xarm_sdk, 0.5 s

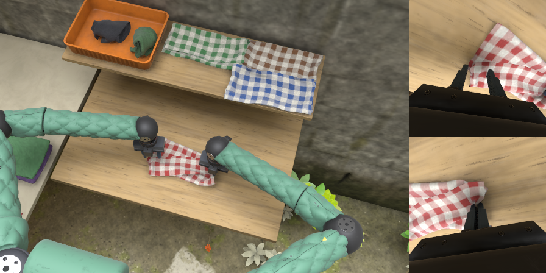R 691 -154 25, 0 6 -100, 0 -100 -6, 4. L 682 90 49, 0 -2 -100, 20 -98 2, 43. Base. Camera -19 -317 1705, 45 13 -89, 28 -96 1
right.set_servo_cartesian([690.9, -153.7, 24.9, -176.5, 0.1, 0.0])
right.set_gripper_position(28)
left.set_servo_cartesian([681.7, 90.0, 48.9, 179.1, 0.1, 11.7])
left.set_gripper_position(336)
base.move(0.0, 0.0, 0.0)

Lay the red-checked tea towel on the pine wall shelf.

right.set_servo_cartesian([690.9, -154.0, 24.3, -176.5, 0.1, 0.1])
right.set_gripper_position(10)
left.set_servo_cartesian([687.8, 75.4, 28.8, 180.1, -0.1, 13.2])
left.set_gripper_position(243)
